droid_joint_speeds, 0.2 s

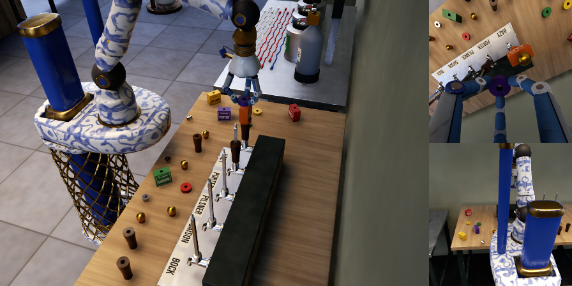R joints -10 21 -15 85 6 74 -36, 536 -8 348, 1 1 -100, 86 50 1, 34, tips 0 -26 146, 21 12 147, -22 12 146. Torso joints 572. Base. Camera 763 -865 941, -27 70 -66, 94 33 -4

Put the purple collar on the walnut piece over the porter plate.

[0.29, -0.02, -0.07, 0.23, 0.03, -0.20, -0.39, 0.86, 0.000, 0.000, 0.000, 0.000, 0.000, 0.000, 0.000, 0.000, 0.000, 0.000, 0.000, 0.000, 0.00]
